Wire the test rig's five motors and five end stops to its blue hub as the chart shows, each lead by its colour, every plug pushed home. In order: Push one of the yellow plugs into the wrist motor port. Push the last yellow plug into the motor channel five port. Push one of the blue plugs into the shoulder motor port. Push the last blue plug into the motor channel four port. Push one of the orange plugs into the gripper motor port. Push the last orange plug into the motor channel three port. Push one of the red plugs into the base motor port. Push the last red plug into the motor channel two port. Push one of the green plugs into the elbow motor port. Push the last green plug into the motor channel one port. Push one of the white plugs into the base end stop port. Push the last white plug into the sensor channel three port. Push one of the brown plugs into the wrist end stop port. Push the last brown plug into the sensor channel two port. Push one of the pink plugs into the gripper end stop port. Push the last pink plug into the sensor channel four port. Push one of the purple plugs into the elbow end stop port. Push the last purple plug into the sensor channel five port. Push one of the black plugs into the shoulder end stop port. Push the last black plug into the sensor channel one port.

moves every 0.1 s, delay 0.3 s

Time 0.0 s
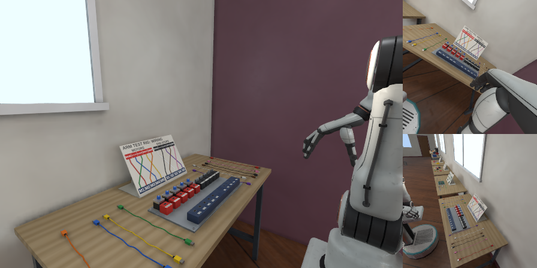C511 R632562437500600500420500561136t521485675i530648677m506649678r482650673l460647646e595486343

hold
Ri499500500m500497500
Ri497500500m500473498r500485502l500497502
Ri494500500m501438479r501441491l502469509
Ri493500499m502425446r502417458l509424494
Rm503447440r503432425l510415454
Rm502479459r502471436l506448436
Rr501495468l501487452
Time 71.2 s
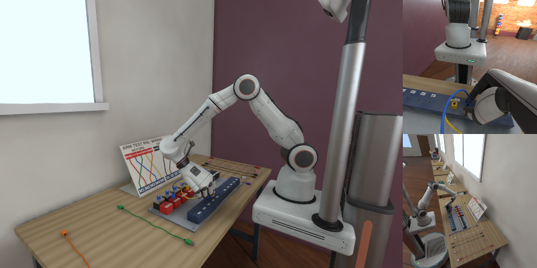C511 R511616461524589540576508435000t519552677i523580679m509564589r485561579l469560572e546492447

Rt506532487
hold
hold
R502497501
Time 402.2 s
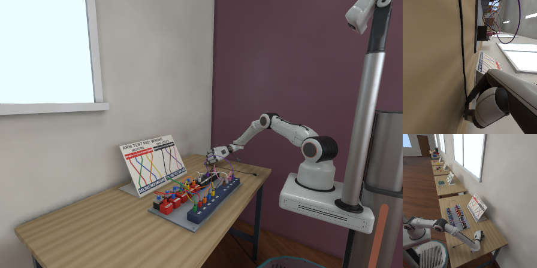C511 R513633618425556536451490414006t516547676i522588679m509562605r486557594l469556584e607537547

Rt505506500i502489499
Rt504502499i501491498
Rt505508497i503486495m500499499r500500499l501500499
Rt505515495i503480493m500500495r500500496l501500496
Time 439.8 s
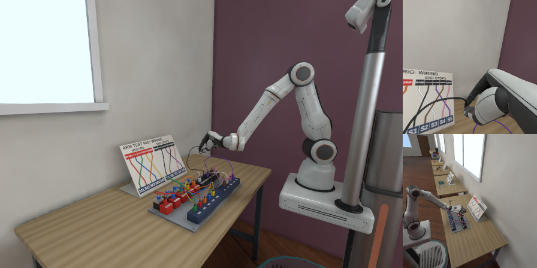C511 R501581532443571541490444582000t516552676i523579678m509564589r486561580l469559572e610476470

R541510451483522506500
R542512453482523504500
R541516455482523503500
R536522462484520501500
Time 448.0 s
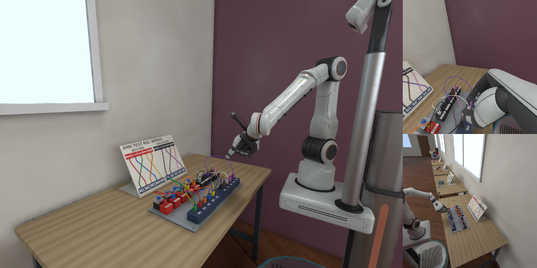C511 R539575484447580530549500587008t521545677i522588678m509562605r486557594l470555585e639471467

hold
hold
hold
hold
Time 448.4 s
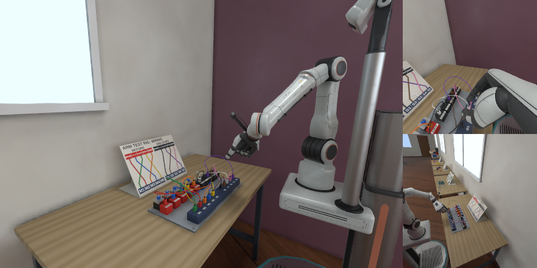C511 R539575484447580530549500587008t521545677i522588678m509562605r486557594l470555585e639471467

hold
hold
hold
hold
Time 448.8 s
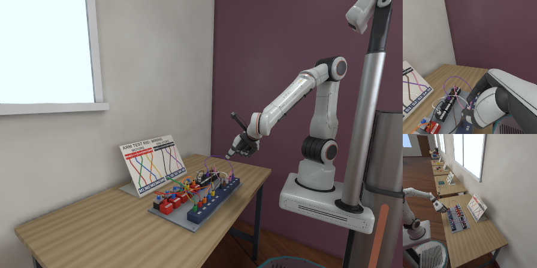C511 R539575484447580530549500587008t521545677i522588678m509562605r486557594l470555585e639471467

done
